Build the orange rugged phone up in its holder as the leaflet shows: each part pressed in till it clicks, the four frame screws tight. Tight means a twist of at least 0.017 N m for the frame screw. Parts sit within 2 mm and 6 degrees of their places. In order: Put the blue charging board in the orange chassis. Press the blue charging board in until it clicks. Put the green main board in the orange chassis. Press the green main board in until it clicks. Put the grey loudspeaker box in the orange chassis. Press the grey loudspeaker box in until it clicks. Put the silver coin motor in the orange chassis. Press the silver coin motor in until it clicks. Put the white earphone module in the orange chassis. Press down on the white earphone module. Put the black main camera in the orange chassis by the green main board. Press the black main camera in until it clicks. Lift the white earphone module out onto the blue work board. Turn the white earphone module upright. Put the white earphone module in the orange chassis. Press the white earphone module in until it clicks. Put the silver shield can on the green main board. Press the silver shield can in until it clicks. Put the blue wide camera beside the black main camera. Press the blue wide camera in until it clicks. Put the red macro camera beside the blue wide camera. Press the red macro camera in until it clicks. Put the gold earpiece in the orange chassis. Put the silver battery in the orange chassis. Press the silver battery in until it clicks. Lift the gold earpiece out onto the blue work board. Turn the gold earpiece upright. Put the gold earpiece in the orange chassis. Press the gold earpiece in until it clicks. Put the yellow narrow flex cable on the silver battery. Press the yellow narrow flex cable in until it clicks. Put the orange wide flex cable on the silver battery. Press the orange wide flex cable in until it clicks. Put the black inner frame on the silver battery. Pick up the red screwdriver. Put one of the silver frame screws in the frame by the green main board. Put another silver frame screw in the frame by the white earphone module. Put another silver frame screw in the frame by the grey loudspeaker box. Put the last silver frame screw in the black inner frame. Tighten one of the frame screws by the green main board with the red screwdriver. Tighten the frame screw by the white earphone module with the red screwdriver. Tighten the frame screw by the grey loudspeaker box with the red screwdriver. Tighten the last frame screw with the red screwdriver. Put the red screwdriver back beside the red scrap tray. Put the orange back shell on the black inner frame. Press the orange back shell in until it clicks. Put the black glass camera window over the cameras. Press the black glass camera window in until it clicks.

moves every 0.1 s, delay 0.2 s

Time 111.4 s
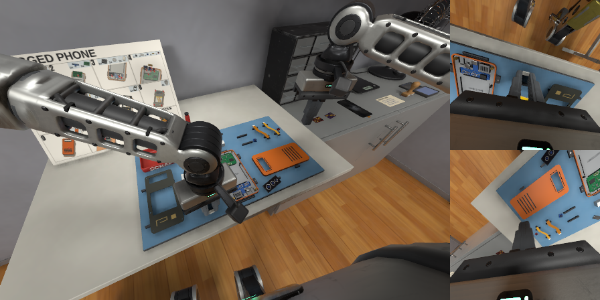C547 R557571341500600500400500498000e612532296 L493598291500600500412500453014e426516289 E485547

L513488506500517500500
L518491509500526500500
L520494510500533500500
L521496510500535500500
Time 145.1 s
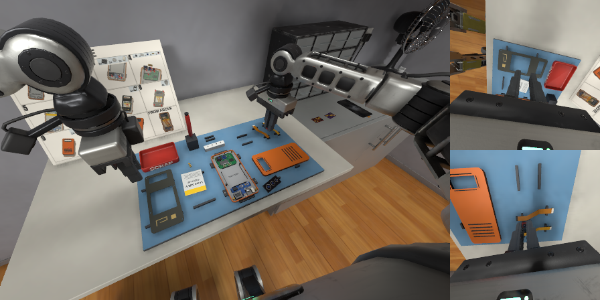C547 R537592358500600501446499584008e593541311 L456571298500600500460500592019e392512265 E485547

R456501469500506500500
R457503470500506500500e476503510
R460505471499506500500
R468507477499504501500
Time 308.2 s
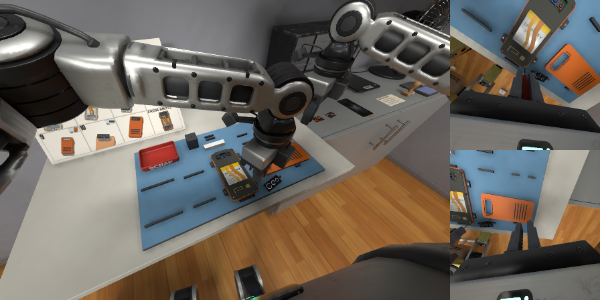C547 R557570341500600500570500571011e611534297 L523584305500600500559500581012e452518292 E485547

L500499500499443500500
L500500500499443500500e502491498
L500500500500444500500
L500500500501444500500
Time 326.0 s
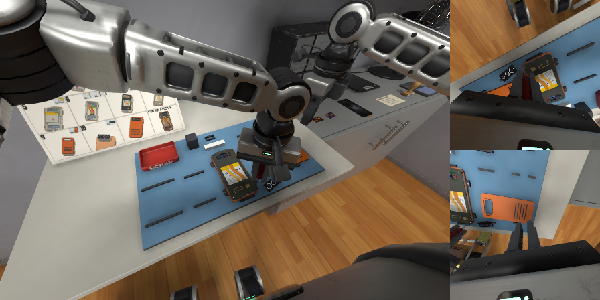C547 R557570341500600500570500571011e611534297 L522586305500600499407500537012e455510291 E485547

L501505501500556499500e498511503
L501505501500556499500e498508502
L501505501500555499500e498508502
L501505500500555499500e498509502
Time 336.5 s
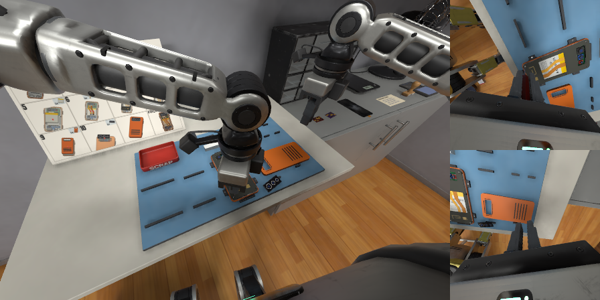C547 R557570341500600500570500571011e611534297 L507584298499600500511500599012e439508289 E485547

L500500500500443500500e505487496
L500500500499444500500
L500500500500444500500e507486494
L500500500500444500500
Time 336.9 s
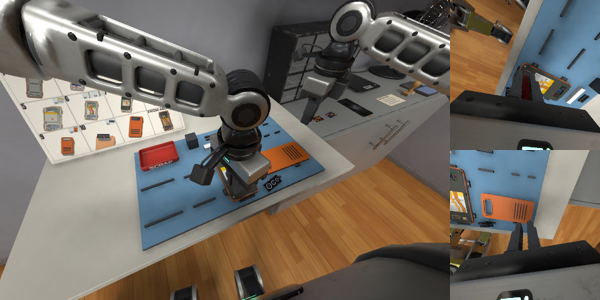C547 R557570341500600500570500571011e611534297 L507584298500600500432500573012e441503288 E485547

L501499500500444500500e508485493
L500500500500443500500
L500500500500443500500e510484492
L500500500500448500500
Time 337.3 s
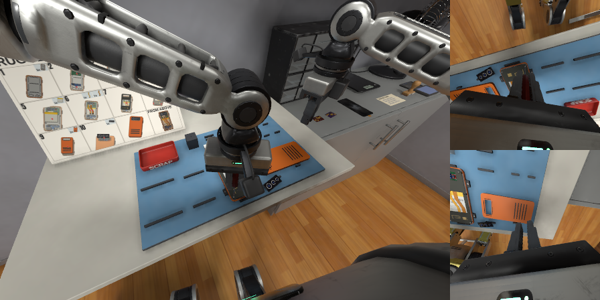C547 R557570341500600500570500571011e611534297 L507584298500600500400500497012e444496285 E485547

L500503500500468500500
L500506500500492500500
L500504500500522500500
L500503500500545500500e492512507
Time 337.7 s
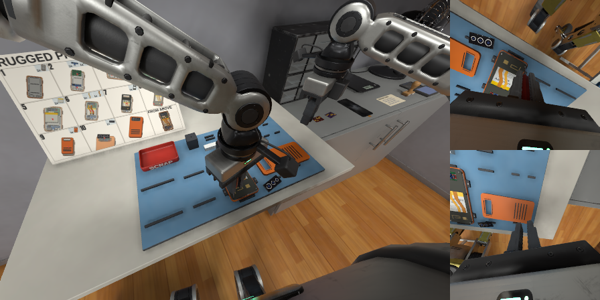C547 R557570341500600500570500571011e611534297 L507585298500600500426500433012e448492283 E485547

L500502501500555499500
L500502501500557499500e490515507
L500502501500558499500
L500502501501558500500
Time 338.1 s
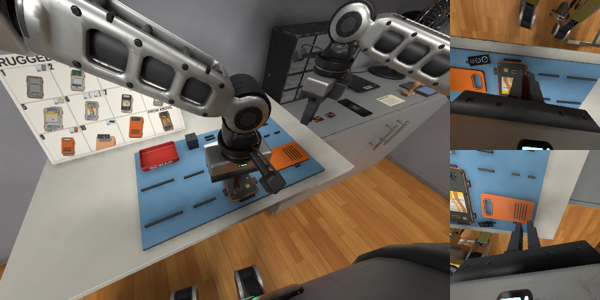C547 R557570341500600500570500571011e611534297 L507585298500600499402500480012e445496285 E485547

L501502501501557500500e494514506
L501502501500557499500
L501502501500558499500e494514505
L501502501500558499500
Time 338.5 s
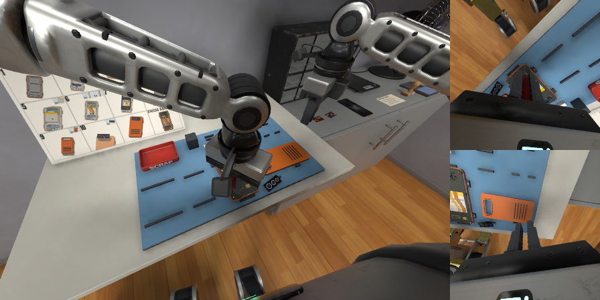C547 R557570341500600500570500571011e611534297 L507585298499600500421499561012e442502288 E485547

L501502500500557499500e496511503
L501502500500557499500
L501502500500558499500
L501502500500558499500e497511503
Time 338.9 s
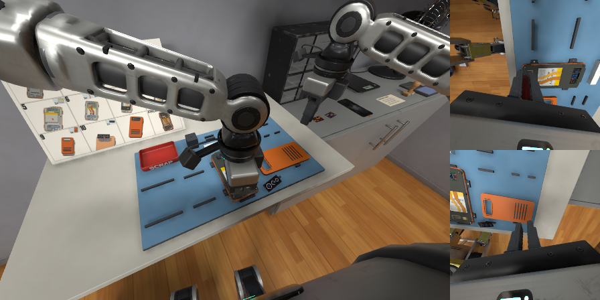C547 R557570341500600500570500571011e611534297 L507585298499600500494500600012e440507289 E485547

L501502500500557499500
L501502499500557500500
L501502499500558500500e499509502
L501502499499558500500
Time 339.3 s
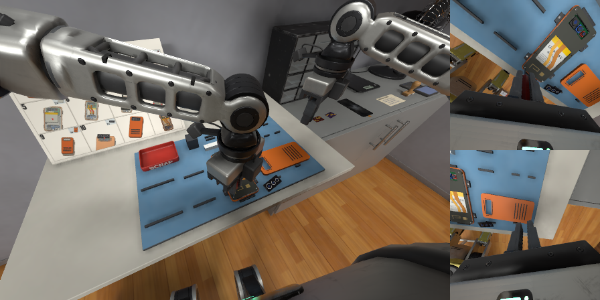C547 R557570341500600500570500571011e611534297 L507585299500600501572500570012e438512291 E485547

L501502499499557500500
L500502499499557500500e497507501
L500502499499558500500
L500502499499554500500
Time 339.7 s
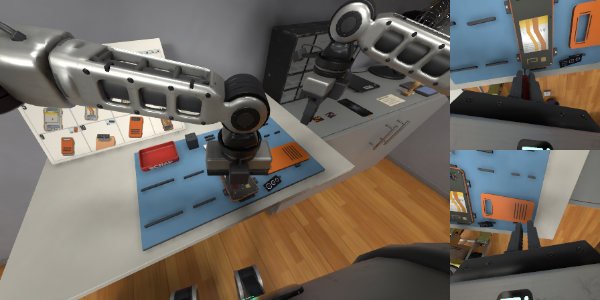C547 R557570341500600500570500571011e611534297 L507585299499600501600501491012e437515291 E485547

L500502499499534500500
hold
hold
hold
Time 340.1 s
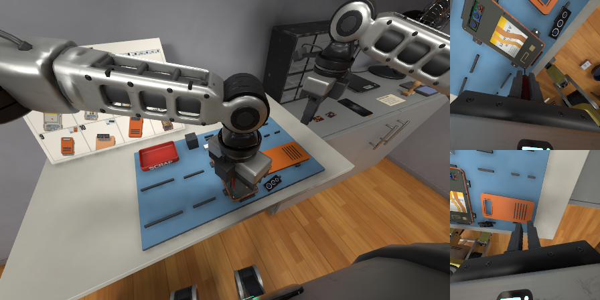C547 R557570341500600500570500571011e611534297 L508585299500600500570500428012e437518292 E485547

L499499499
L499496499500497500500
L499496499500477500500e501493499
L500498500500455500500e503492499
L500500501500446500500
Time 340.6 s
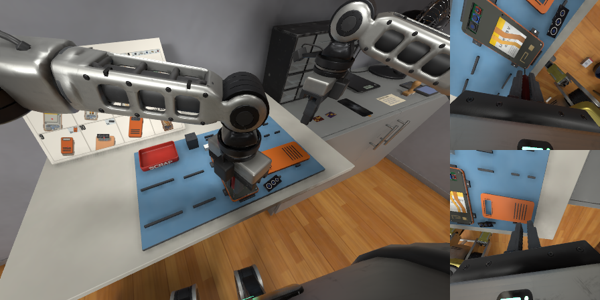C547 R557570341500600500570500571011e611534297 L507584298500600500570500429012e436518291 E485547

L500500500500444500500e501491498
L500500500500443500500
L500500500500444500500
L500499500500444500500e502490498
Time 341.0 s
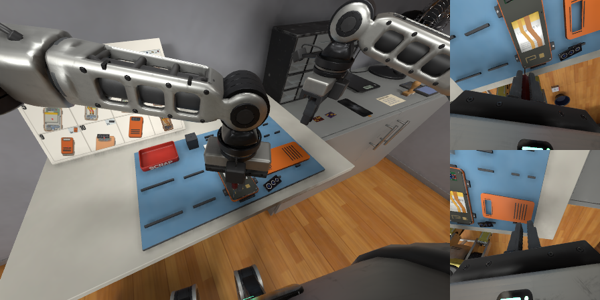C547 R557570341500600500570500571011e611534297 L507584298500600500600500496012e437514291 E485547

L500500500500444500500
L500500500500444500500e503488497
L500500500500443500500
L500500500500443500500
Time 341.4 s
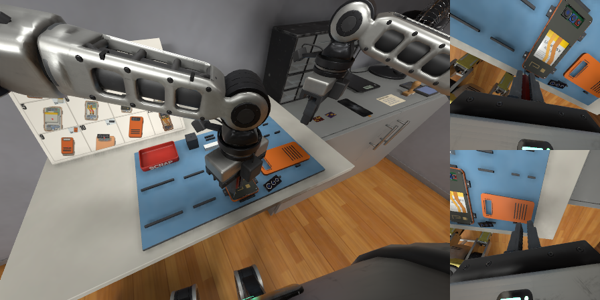C547 R557570341500600500570500571011e611534297 L507584298500600500569500573012e438511290 E485547

L500500500500444500500e504489497
L500500500500444500500
L501500500500443499500e504488496
L500500500500443499500
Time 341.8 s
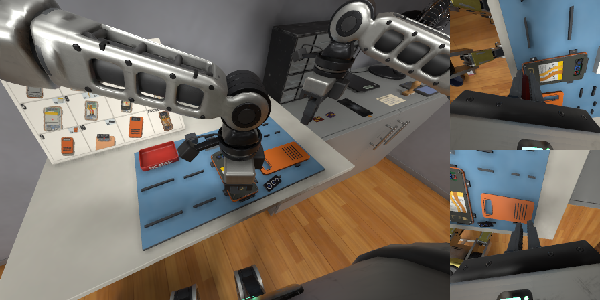C547 R557570341500600500570500571011e611534297 L507584298499600500490500599012e440506289 E485547

L500499500500444500500e506485494
L500500499500444500500
L500500500500444500500
L500500500499444500500e509485493
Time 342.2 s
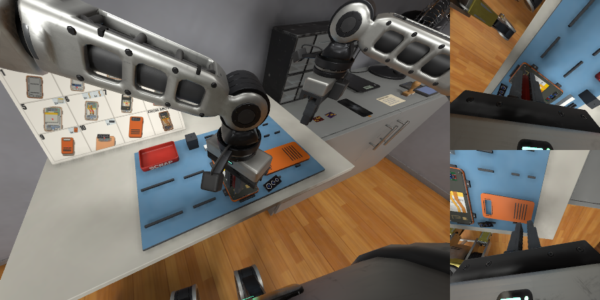C547 R557570341500600500570500571011e611534297 L507584298500600500418500557012e442500287 E485547

L500499500500443500500
L500499500500443500500
L500501500500448500500e510486491
L500504500500468500500
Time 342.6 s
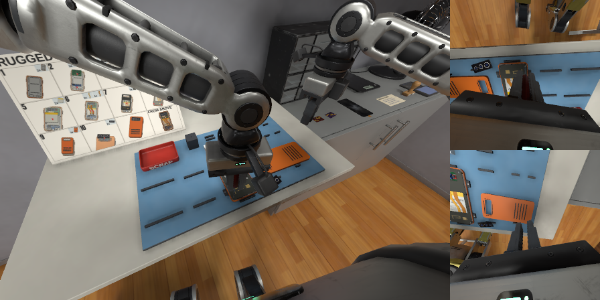C547 R557570341500600500570500571011e611534297 L507584298500600500403500475012e446494284 E485547

L500505500500493500500
L500504500500522500500
L500503500500545500500e491513508
L500502501500555500500
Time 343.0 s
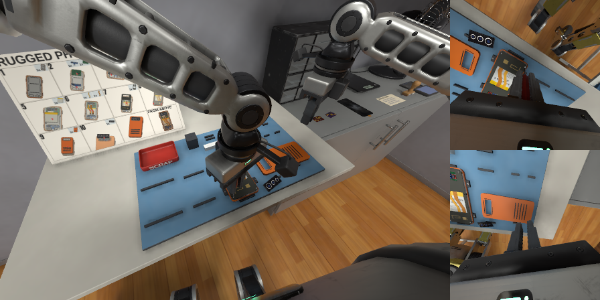C547 R557570341500600500570500571011e611534297 L507585298500600500425500433012e449490282 E485547

L500502501500557499500
L500502501500557499500e490516508
L500502501500557499500
L501502501501557500500e494514506
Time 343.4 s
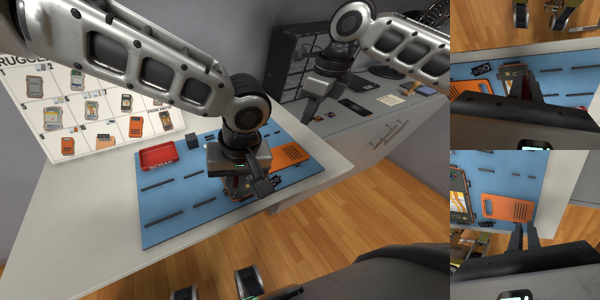C547 R557570341500600500570500571011e611534297 L507585298500600499400500502012e445497286 E485547

L501502501501557499500
L501502501500557499500e494514505
L501502501500558499500
L501502501500558499500e496512504
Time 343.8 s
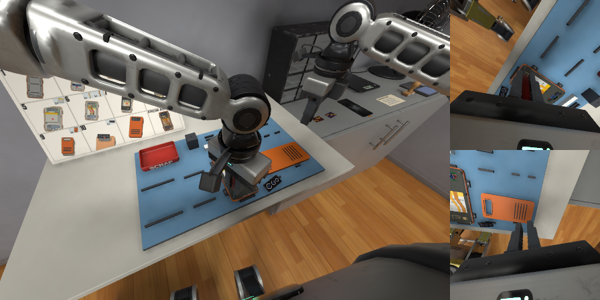C547 R557570341500600500570500571011e611534297 L507585298499600500436500577012e442503288 E485547

L501502500500557499500
L501502500500557499500
L501502500500557499500e498512503
L501502500500557500500
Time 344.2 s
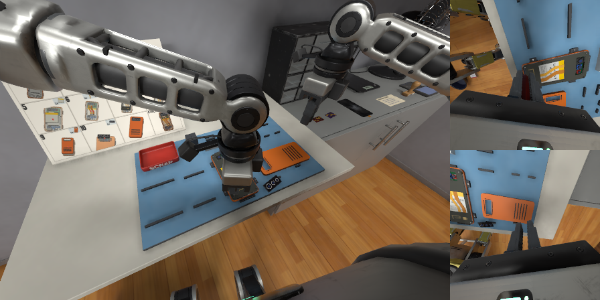C547 R557570341500600500570500571011e611534297 L507586298499600500516500599012e439508290 E485547

L501502499500558500500
L501502499499558499500e497510502
L501502499499557499500
L501502499500557500500
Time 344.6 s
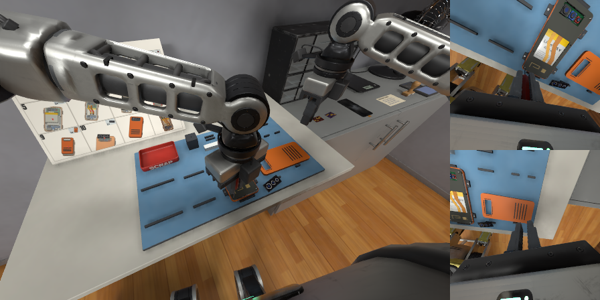C547 R557570341500600500570500571011e611534297 L507585299499600501585500552012e438513291 E485547

L500502499500558500500e498507501
L500502499499558500500
L500502499499553500500
L500502499499533500500
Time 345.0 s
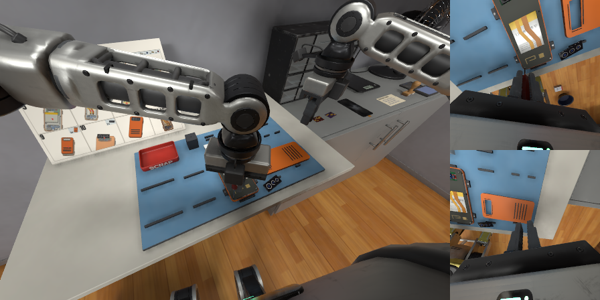C547 R557570341500600500570500571011e611534297 L507585299500600501595500470012e437515291 E485547

L499502499500512500500
hold
hold
L499499500
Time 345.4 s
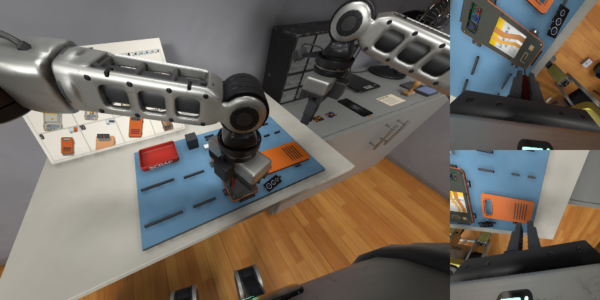C547 R557570341500600500570500571011e611534297 L508585298500600501569500427012e436518292 E485547

L500496500499497500500
L500496500499477500500e502492499
L500498500500455500500e504491499
L500500500500445500500
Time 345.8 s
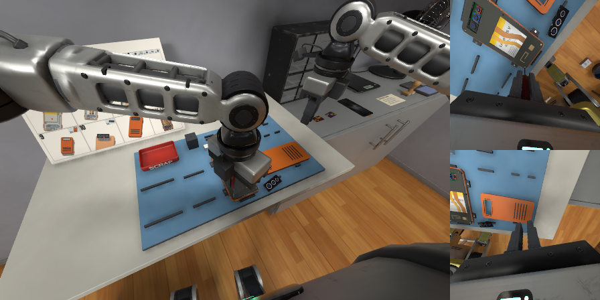C547 R557570341500600500570500571011e611534297 L508584298501600500573500432012e436517291 E485547

L499500500500444500500e501491498
L499500500500444500500
L500500499500444500500
L501500500500444500500e504490498
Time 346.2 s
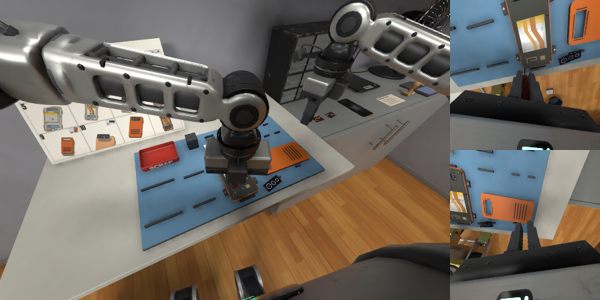C547 R557570341500600500570500571011e611534297 L507584298500600501600500507012e437514291 E485547

L500500500499443500500
L500499500499443500500e504489497
L500500500500444500500
L500500500500444500500
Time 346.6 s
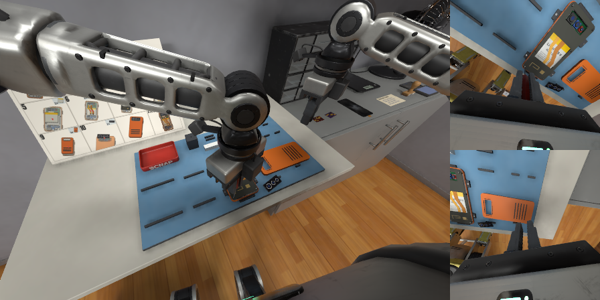C547 R557570341500600500570500571011e611534297 L507584298500600500560500580012e438510290 E485547

L500500500500443500500e504489497
L500500500500443500500
L500499500500444500500e506486495
L500500500500444500500
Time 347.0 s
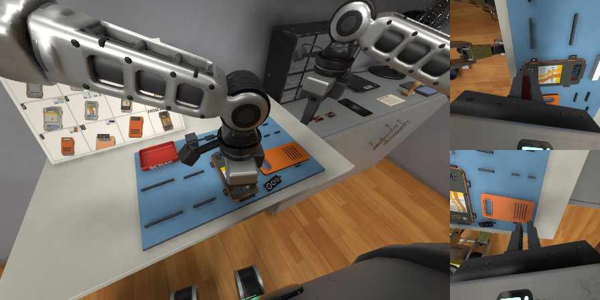C547 R557570341500600500570500571011e611534297 L507584298500600500479500598012e440505289 E485547

L500500500500444500500e507485494
L500500500500444500500
L500499500500443500500
L500500500500443499500e509486493
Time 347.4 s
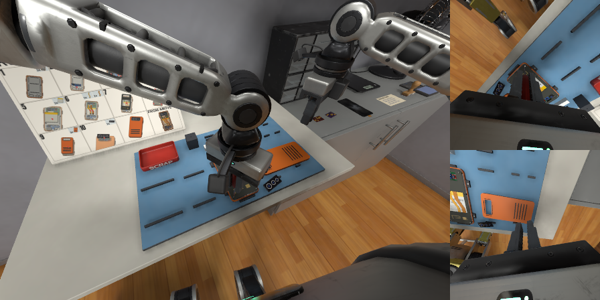C547 R557570341500600500570500571011e611534297 L507584298500600500413500549012e443499286 E485547

L500500500500444499500
L500500500500444500500e512483490
L500500500500448500500
L500503500500467500500
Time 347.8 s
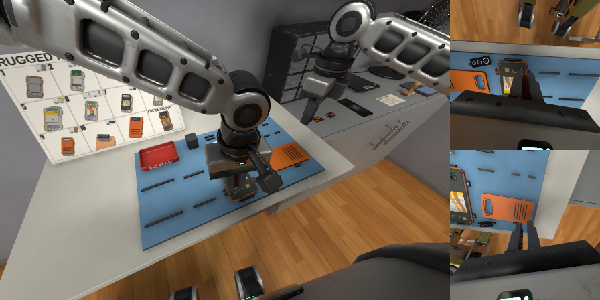C547 R557570341500600500570500571011e611534297 L507584298500600500406500465012e446493284 E485547

L500506500500492500500
L500504500500522500500
L500503500500546500500e491514509
L500502501500555500500
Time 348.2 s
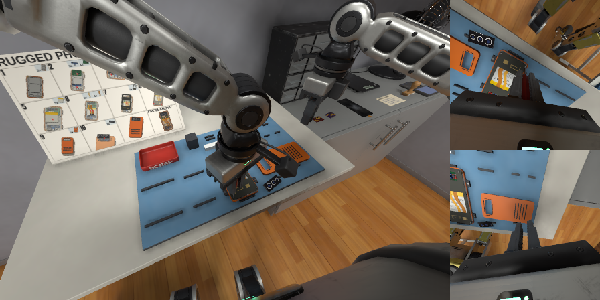C547 R557570341500600500570500571011e611534297 L507585298500600500423500436012e450490281 E485547

L500502501500557500500e490516509
L500502501500557499500
L500502501500557499500e491515507
L501502501500557499500
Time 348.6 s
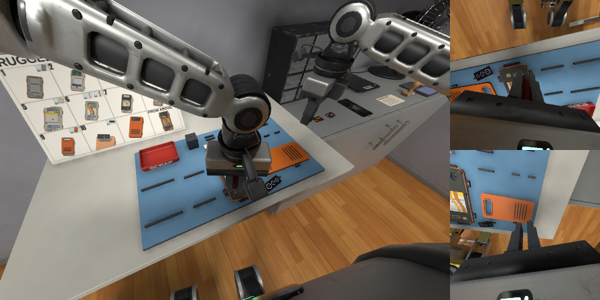C547 R557570341500600500570500571011e611534297 L507586298499600499401500513012e446496285 E485547

L501502501501558500500
L501502501501558499500e494514505
L501502501500557499500
L501502501500557499500e495513504
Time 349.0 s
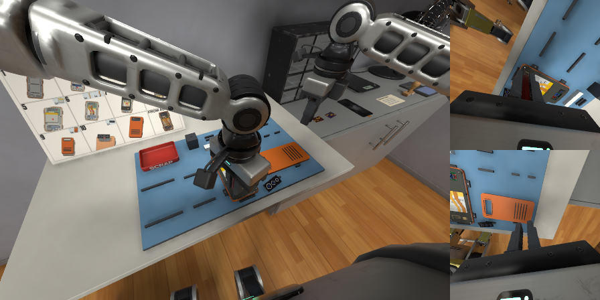C547 R557570341500600500570500571011e611534297 L507586298499600500445499583012e442502288 E485547

L501502500500557499500
L501502500500557499500
L501502500500557499500e497511503
L501502500499557500500
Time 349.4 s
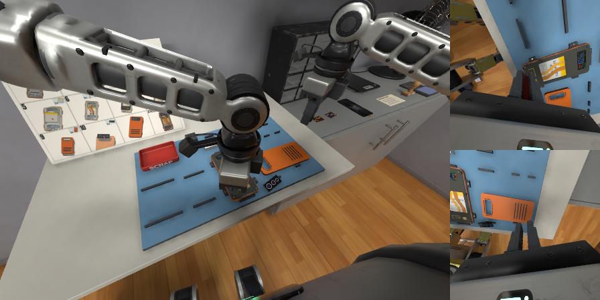C547 R557570341500600500570500571011e611534297 L507585298499600500526500596012e440507289 E485547

L501502499500558500500
L501502499500558499500e497510502
L501502499499557499500
L501502499499557500500e498509502
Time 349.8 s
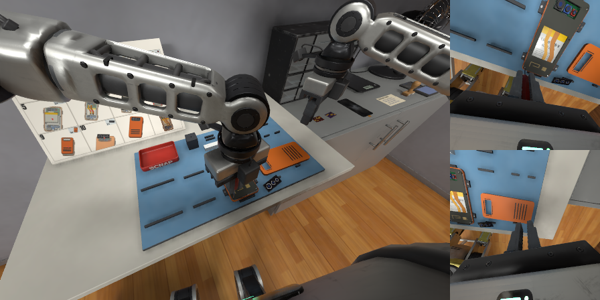C547 R557570341500600500570500571011e611534297 L507585299499600501590500543012e438512291 E485547

L500502499499557500500
L500502499499557500500
L500502499500554500500e498507501
L500502499500534500500
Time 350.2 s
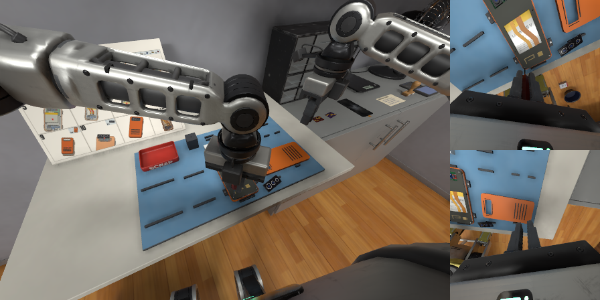C547 R557570341500600500570500571011e611534297 L507586299500600501592500460012e437515291 E485547

hold
L499502499499502500500
hold
hold
